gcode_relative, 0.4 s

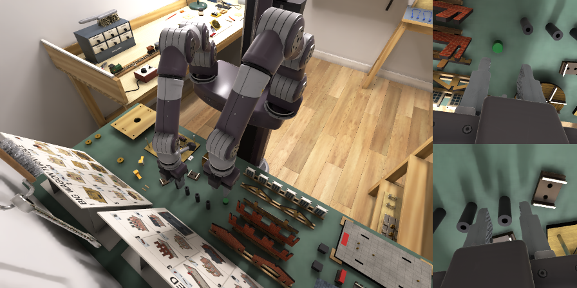R 487 3 807, 0 1 -100, 0 -100 -1, 35. L 454 177 892, -1 0 -100, 1 -100 0, 34. Base. Camera 731 349 1508, -52 -36 -77, -58 82 1

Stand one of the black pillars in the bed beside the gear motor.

T1 G91 G1 X0.0 Y-0.3 Z-6.2
